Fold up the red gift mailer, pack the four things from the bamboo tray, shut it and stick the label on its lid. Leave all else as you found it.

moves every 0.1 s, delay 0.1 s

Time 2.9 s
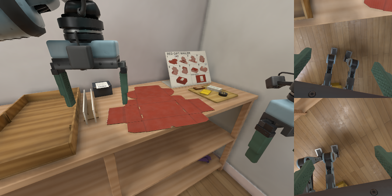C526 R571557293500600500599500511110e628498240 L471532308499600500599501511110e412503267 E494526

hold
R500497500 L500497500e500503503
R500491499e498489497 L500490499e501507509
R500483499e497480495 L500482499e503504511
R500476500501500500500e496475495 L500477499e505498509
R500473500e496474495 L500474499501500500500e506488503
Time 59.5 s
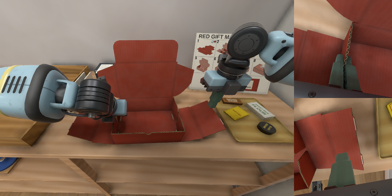C541 R561575323500600501600500504000e618531276 L469590328499585552600500502002e395532285 E501541

R530534502
R514539501
R499527500
R489507501
R484488501
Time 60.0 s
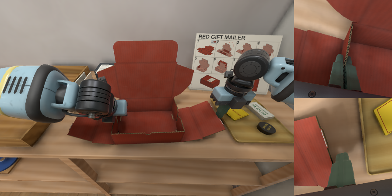C541 R569589324500600500600500504000e625538270 L469590328499585552600500502002e395532285 E501541

R482478500500500501500
R479474500500500508500
R478476500500500515500
R477481500500500515500e502497498
R476487500499500512500e498497502
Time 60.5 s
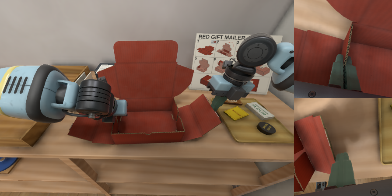C541 R560578323487599500599513504000e623536272 L469591328499585552600500502002e395532285 E501541

R475489500499500510500
R476490500500500510500
R479493500500500510500
R481497500500500510500
R482500500499500510500
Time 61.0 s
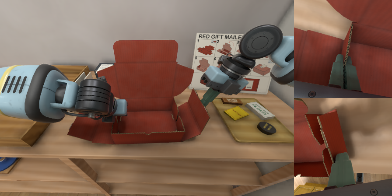C541 R547572323467594499594533504000e622536273 L469590328499585552600500502002e395531285 E501541

R482501500499500510540
R481504500500500506540
R480507500500500502540
R480509501500500500540
R483510501500500500539e491500508
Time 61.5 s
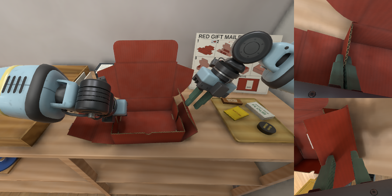C541 R537574322458591499591542504044e619539276 L469590328499585552600500502002e395531285 E501541

R486511501e493500506
R487511501
R486513500500500497500
R485514500500500493500
R487514501500500489500
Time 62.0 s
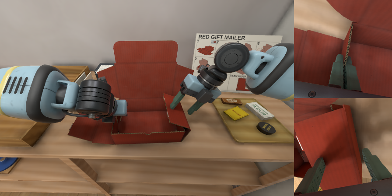C541 R529581322462593499592538504068e614540281 L469591328499585552600500502002e395532285 E501541

R491514501500500485500
R494516501501500483500
R494520501501500483500
R495521501500500483500
R497521500500500482488e470494514
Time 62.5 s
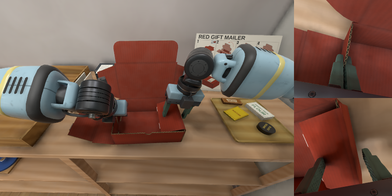C541 R526588322487599500599513504068e603537287 L469591328499585552600500502002e395532285 E501541

R502524500500500483500e475497511
R509524501500500486475e483500507
R513516501500500490500
R512508501500500494460
R508503500500500499460
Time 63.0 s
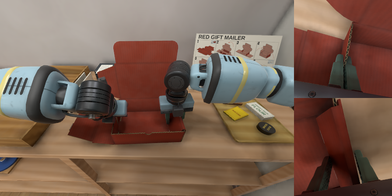C541 R529598322513599501599487504033e593535292 L469591328499585553600500502002e395532285 E501541

R506501500500500504490
R502503501499500507490 L501507499
R499502502499501507491
R500500501500501505479
R500500500
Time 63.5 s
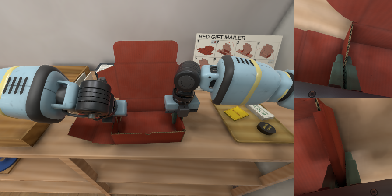C541 R530598322500600500600500505009e600538289 L469591328499585552600500502002e395532285 E501541

hold
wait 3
R500500504509500500508
R500500507518501500500
R500499510526501501500
R499499509526501501500
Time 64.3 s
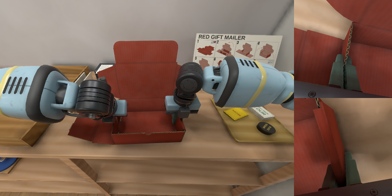C541 R530598323499599514600500505010e603537287 L469591328499585552600500502002e395532285 E501541

R499498510525501500500e509495495
R499499509523501500508
R499503507516502500500
R499509503
R499514501502501499500
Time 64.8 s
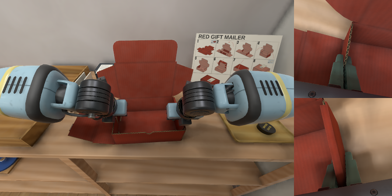C541 R530597326497589546600501505010e606536285 L469590328499585552600500502002e395532285 E501541

R499518501
R499517500
hold
hold
R499513502500501499520 L500507499497501499524
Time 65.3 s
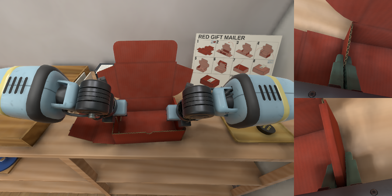C541 R530598327497588547600501505011e606538286 L469591328499585552600500502002e395532286 E501541

R500512503500500499500
R500509504
R501508506502500498500 L500497501
R501507507502500499500 L500478501499500500500
R501507507501500499500 L499459502498500500474
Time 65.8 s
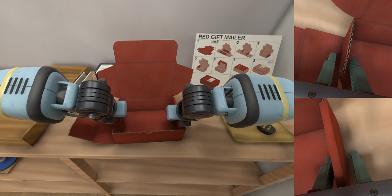C541 R530598327497589546600500506031e606538286 L469592328500586551600499501026e395532285 E501541

L492459499495500500500
L482471496491499500500
L471485493487498500500
L465495491483498500500
L462499489481498499500e479501483
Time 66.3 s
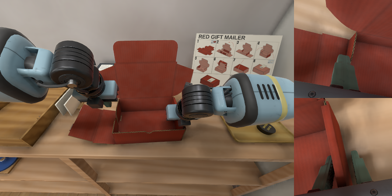C541 R530598327497588547600500507031e606538286 L460575325500593536600499503000e387525278 E501541

L461499489481498499500e480501483
L461499489481498499500
L461502490482498500500
L459510493487499500500
L459519496
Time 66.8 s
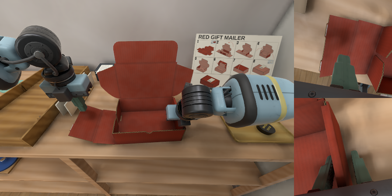C541 R530598327497588547600500507031e606538286 L439575318501600504600499507000e376529269 E501541

L469533498498500500500
L485540500499500501500e492514493
L501528502
L511507503
L516489502
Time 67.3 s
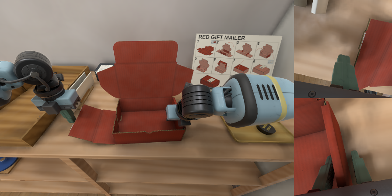C541 R530598327497588547600500507031e606538286 L429589317500600500600500507000e372534265 E501541

L517478502500499498500
L520475502500500492500
L522477503501500486500
L523482503501500485500
L524487503501500488500
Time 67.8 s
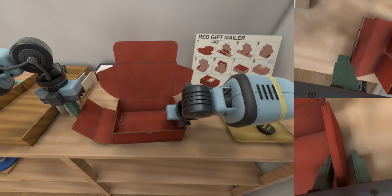C541 R530598328497588547600500507031e606538286 L439579317511599501599489507000e374532268 E501541

L525489503500500490500e503497503
L524490503500500490500
L521494503500500490500
L519498502501500490500
L518500502501500490500
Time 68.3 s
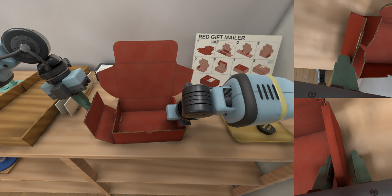C541 R530598328497588547600500507031e606538286 L452572318533595502594467507000e375532269 E501541

L518500502500500491540
L519504502500500494540
L521508502500500497540
L519510502500500499540
L517510503500500500535e510499511
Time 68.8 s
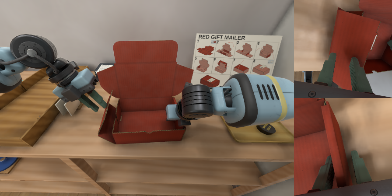C541 R530598327497588547600500507031e606538286 L462573319543590503590457506040e378535272 E501541

L514511502e509499510
L514511502500500501500e509500509
L514513502499500503500e513500512
L515514502499500507500
L512515502499500511500
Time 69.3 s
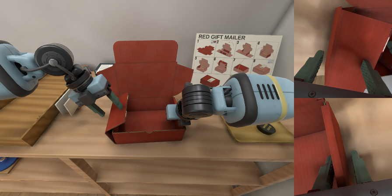C541 R530598327497588547600500507031e606537286 L470579319540591503591459507068e384534278 E501541

L509515502499500515500
L507518502499500517500
L506520502499501518500
L505522501498501518500
L503522501498500517488
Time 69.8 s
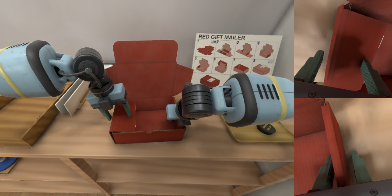C541 R530598327497588547600500507031e606537286 L474588320513599501599487507068e399530288 E501541

L497524501499500516500
L491524501499500515478e519499508
L488516500499500510500
L488507500499500506460
L491502500500500500460
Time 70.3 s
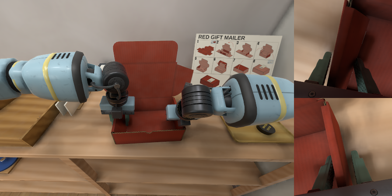C541 R530598328497588547600500507031e606538286 L472597320489599499599511507042e407530291 E501541

L492501501500500496490
L495503501500500495490
L499502501500500495495
L500500501500500496487
hold
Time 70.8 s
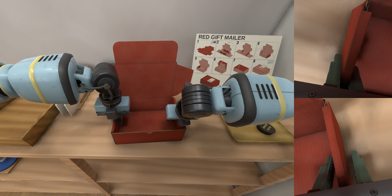C541 R529598328497589546600500506031e606538286 L470597320499600500600501507009e401532288 E501541

hold
hold
hold
L499500504509500499508
L499500507518500500500
L499500509524500500500
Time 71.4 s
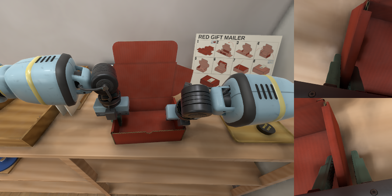C541 R530598328497588547600500506031e606538286 L470597321498599511600501507009e400531288 E501541

L499499507523501500500
L499499507524501501500e495493496
L499500507522501501500
R502507502 L500504504514501499500
L500509501507502499500
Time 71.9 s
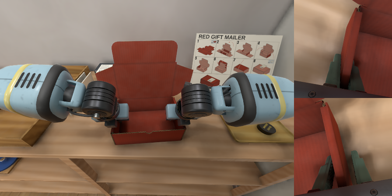C541 R530598328497589546600500506031e606537286 L469596324496590544600501508010e398528286 E501541

L500514500
L500518499
L500517499
hold
hold
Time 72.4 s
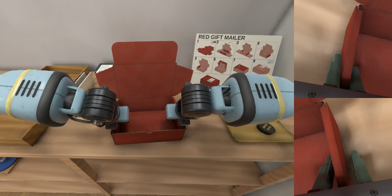C541 R530598328497589546600500506031e606538286 L470597325496588547600500508010e398529287 E501541

R502505502 L500512499499502499520
R502504502 L500509499
R502502502 L500505500
R502498502 L500498501
R502480501e503487497 L500479501
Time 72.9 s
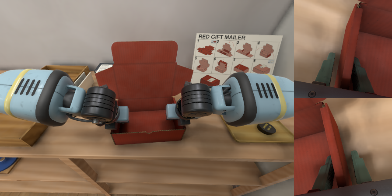C541 R530597328498588547600499506031e606537286 L470597324497589545600500507030e398529286 E501541

R501460500500499501520e503476495 L500459501502500499520e497490495
R501450498 L499449498501500499500e495474490
R503454495496500500500 L496454495497500500500e495469488
R510467487485500498500 L491466488485500500500e493480489
R516477481475500498500 L487476480475500498500e491492491
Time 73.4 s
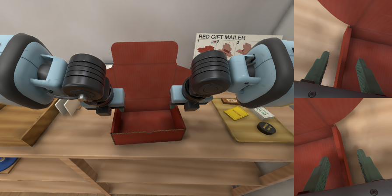C541 R532576326498592538600499506051e607525283 L467575321497592538600500507050e395518281 E501541

R519483477469500499500 L484482475470500497500e491498493
R518484476470499499500 L485483475471501498500e494501496
R512489484481499499500 L491489484481501499500e498501499
L497497494492500500500
hold
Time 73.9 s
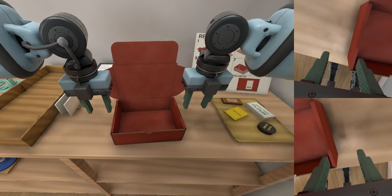C541 R539569317500600501600500507051e608523281 L462568311501600500600499507050e392518279 E501541

R500501500499500500500 L500501500
hold
hold
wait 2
R500502500
hold
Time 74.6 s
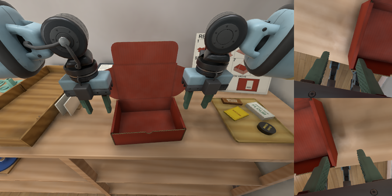C541 R539569317500600500600500507051e608523282 L462569311500600500600500507050e392518279 E501541

hold
hold
E491500
E467498
E436495
E410492
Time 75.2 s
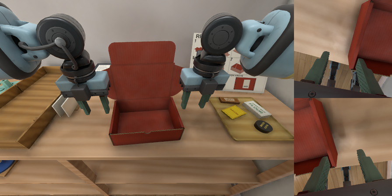C541 R536570318500600500599500511051e606523286 L459569310500600500599500511050e390518275 E499541

E402492
E415493
E446496
hold
hold
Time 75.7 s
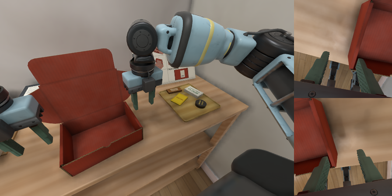C539 R495570324500600500585500552051e571524325 L428569284500600500585500552050e381519223 E473539

hold
hold
hold
hold
R511504512501487500535 L493497500500487498480
R522508524501474500500 L485493500499475496500
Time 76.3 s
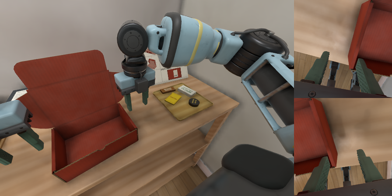C539 R493571326500600501579500561058e570525327 L425569281501600500580499561041e381519218 E471539

R527510528500469500500 L483491501499470495500
R526510528500469500500e524510498 L483492501499470495500e495499487
R526510528500469500500e522508497 L483492501499470494500e495497485
R526509528500468500500 L483492500499470494500
R526510527500468499500 L483492501499470495500
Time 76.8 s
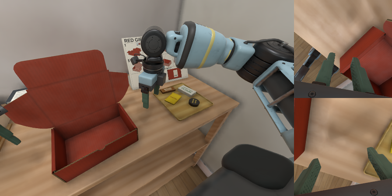C539 R506576339499600500538500592086e580530326 L417565281510599502540494592030e379518212 E471539

R526510527500469500500 L482492502498471495500
R526510528500468500500 L482492502498471495500
R526510528501468500500 L483492501499470495500e497497487
R526509527501468500500 L483492501499470495500
R526509527500468500500e513503496 L482491501499470495500
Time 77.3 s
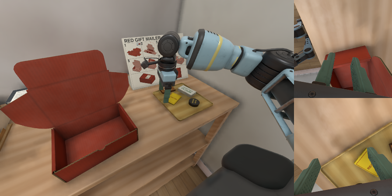C539 R519581354499600500481500598086e590536325 L408561282517598507485495599030e377518206 E471539

R526510528500468500500 L482492502499470495500
R525509528500468500500 L483492502499473495500
R526510527500469500500 L489495501499483497500
R524509525501471500500
R515506516501481500500 L500500500
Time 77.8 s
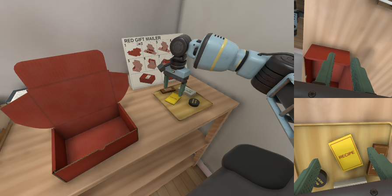C539 R533586369500600499430500571086e595538323 L400557283520597514444500583030e376518201 E471539

hold
hold
hold
R501500500
hold
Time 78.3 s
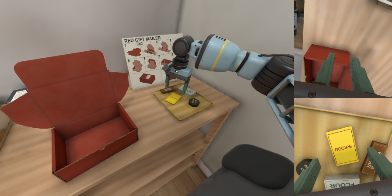C539 R536587372500600500422500563086e595539323 L400557283520597514444499583030e375518201 E471539

R500509501500500500497
R500524502
R500534502500499500497e501510500
R500533502e499508501
R500522500500500500497
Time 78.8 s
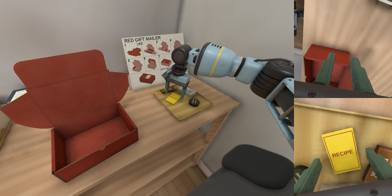C539 R536597373500600500422500562081e596542323 L400557282520597514445499583030e375518201 E471539

R500510500
hold
hold
R500499500500500500497
hold
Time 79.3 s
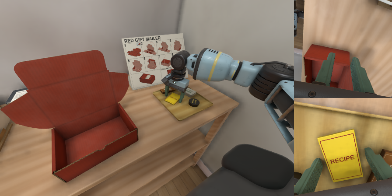C539 R536602373500600500422500562075e595544323 L400557283520597514445499583030e375518201 E471539

R500500500500500500497
hold
R500500500500500500497
hold
R500500500500500500497
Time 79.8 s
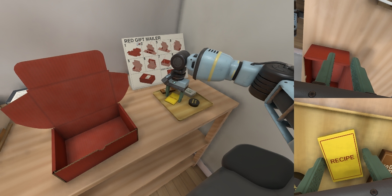C539 R536602373500600500422500562069e595544323 L400557283520597514445499583030e375518201 E471539

hold
R500500500500500500497
hold
R500500500500500500497
hold
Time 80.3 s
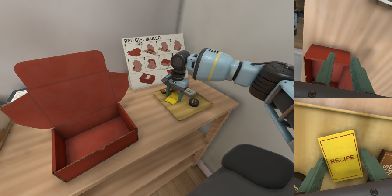C539 R536602373500600500422500562060e595544323 L400557283520597514445499583030e375518201 E471539

R500500500500500500497
hold
R500500500500500500497
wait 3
R497476497
R491455491500502500500
R481456480500510500500
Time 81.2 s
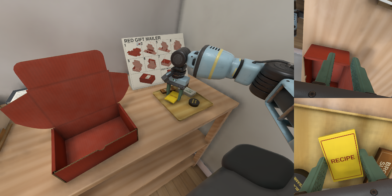C539 R534592371499600500423499563058e595541323 L400557283520597514445499583030e375518201 E471539

R473473469500519500500e494487502
R467482463500524500500e491489503
R465485460499525500500e487491505
R464486460499526500500e483492505
R464486460499526500500e479491506
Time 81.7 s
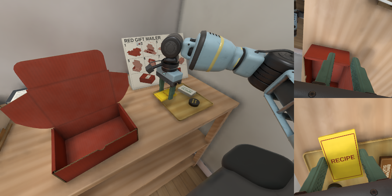C539 R519582354500600501450499587058e592536324 L400557283520597514445499583030e375518201 E471539

R464487459500525500500e476491506
R464487460500525500500e475488505
R462489462500526500500e470488505
R460491464499526500500e466488504
R456497468499525500500 Le501497499
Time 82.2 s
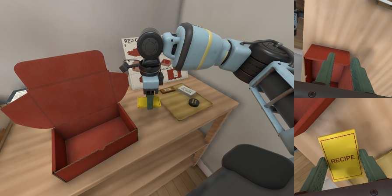C539 R498574331500600501500499600058e574529327 L400557282520597514445499583030e375518201 E471539

R453500471500525500500
R451501472500526501500
R452504472500526501500
R452502473500525501500
R451502473500525500500
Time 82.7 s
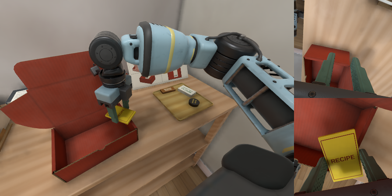C539 R475575317500600501542499591058e554526327 L400557283520597514445500583030e376517200 E471539

R451502473500525500500e451496486
R452502473500525501500e452493482
R452502473500525501500
R455502474500523500500
R472502484500515500500
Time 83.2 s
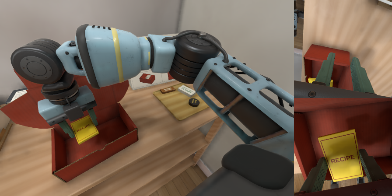C539 R446577300501600500580499560058e522524315 L400557283520597514445499583030e376517200 E471539

hold
R501500501
hold
hold
hold
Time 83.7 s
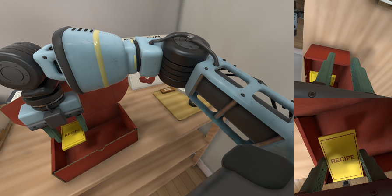C539 R444577299500600500583500555058e520524314 L400557283520597514445499583030e376517200 E471539

R500499499
hold
hold
hold
R499519501
R500538501
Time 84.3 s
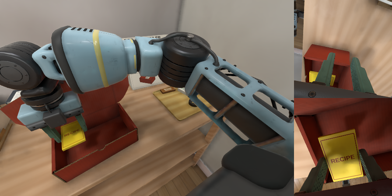C539 R444577299500600500583499555058e520524314 L400557283520597514445499583030e376517200 E471539

R500547501e500522505
R500543501e499519503
R500531500e500514502
R500519500
R500512500
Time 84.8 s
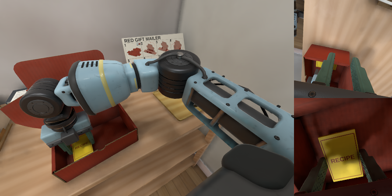C539 R444598299500600500583500556058e519535316 L400557283520597514445499583030e376517200 E471539

R500512500500500500516
R500507500
hold
hold
hold
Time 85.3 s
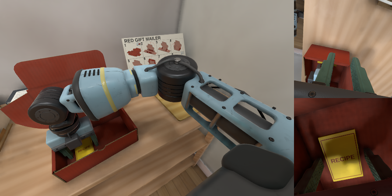C539 R444602299500600500583500556074e519537316 L400557283520597514445499583030e376517200 E471539

hold
R500474500
R500449500500500500507
R504440502e505467497
R510448505
R525466513
